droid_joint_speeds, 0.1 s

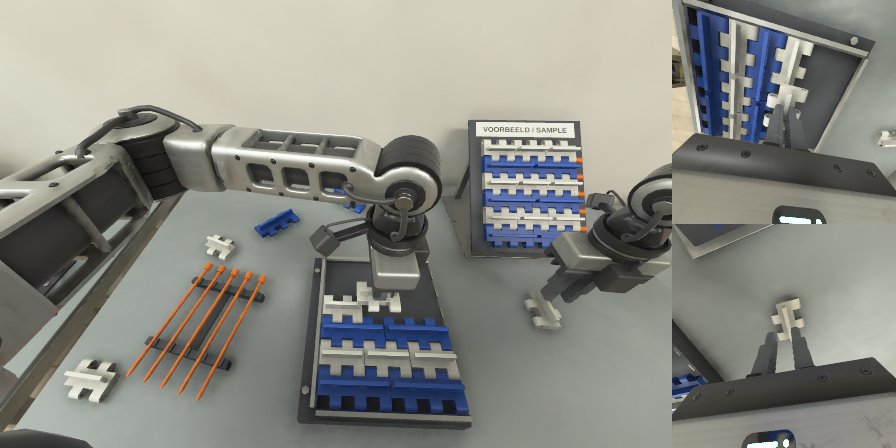R joints 101 67 -113 110 -91 76 -141, 401 -315 67, 0 0 -100, 6 -100 0, 21. L joints 84 13 -88 108 -96 93 13, 337 -17 99, 0 1 -100, 99 15 0, 5. Torso joints 434. Base. Head 10 45. Camera 120 13 450, 70 12 -71, 17 -99 0

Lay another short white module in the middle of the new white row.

[-0.09, 0.00, -0.03, -0.09, -0.02, -0.07, -0.13, 0.81, -0.04, -0.08, -0.04, -0.07, -0.05, -0.03, 0.01, 1.00, 0.000, 0.000, 0.000, 0.00, 0.00, 0.00]
